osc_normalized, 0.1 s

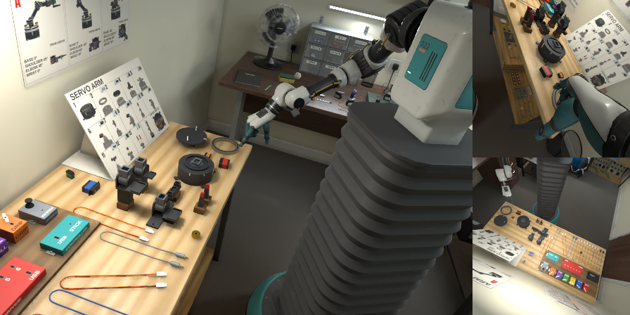R 273 -428 65, 0 0 -100, 97 26 0, 72, tips 15 -12 123, 15 106 124, 6 43 74, -10 40 66, -21 39 60. Base. Camera 696 687 758, -26 -80 -55, -97 20 17

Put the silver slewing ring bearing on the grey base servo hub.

[0.000, 0.000, 0.000, 0.000, 0.000, 0.000, -0.48, 0.000, 0.000, 0.000, 0.000, 0.000, 0.000, 0.000, 0.000, 0.000, 0.000, 0.000, 0.000, 0.000, 0.000, 0.000, -0.002, -0.112, 0.062]
